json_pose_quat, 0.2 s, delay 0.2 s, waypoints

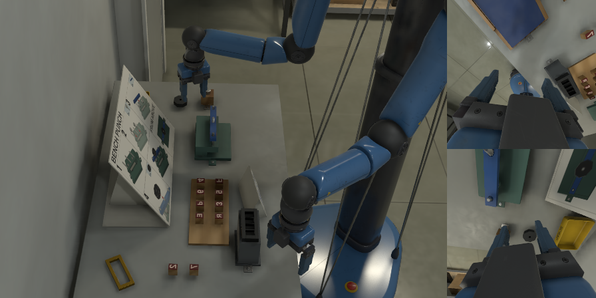R 314 -482 111, 0 -1 -100, 94 -33 0, 57. L 594 215 198, 0 0 -100, 0 -100 0, 94. Base. Camera 1353 772 1430, -50 -52 -69, -75 66 4
{"right": {"position": [0.314, -0.482, 0.111], "rotation": [0.002, 0.815, 0.579, -0.002], "gripper": 0.057}, "left": {"position": [0.594, 0.215, 0.198], "rotation": [0.000, -1.000, 0.000, 0.000], "gripper": 0.094}, "base": [0.000, 0.000, 0.000]}

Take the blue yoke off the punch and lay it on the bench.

{"right": {"position": [0.329, -0.389, 0.131], "rotation": [-0.002, 0.888, 0.461, -0.001]}, "base": [0.000, 0.000, 0.001]}
